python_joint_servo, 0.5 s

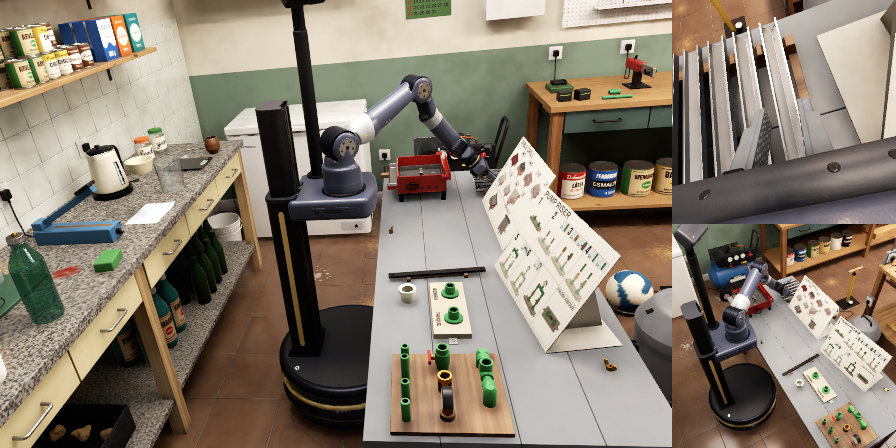R joints -36 74 65 -89 26 -64, 658 316 62, 73 -1 -68, -2 -100 0, 29. Torso joints 586. Base. Camera 323 -1738 914, -16 88 -44, 99 12 -10
arm.servo_j([-0.630, 1.292, 1.138, -1.558, 0.455, -1.108])
arm.gripper.move(0.029)
torso.move(0.586)
base.move(0.000, 0.000, 0.000)

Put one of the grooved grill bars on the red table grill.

arm.servo_j([-0.628, 1.361, 1.092, -1.610, 0.453, -1.054])
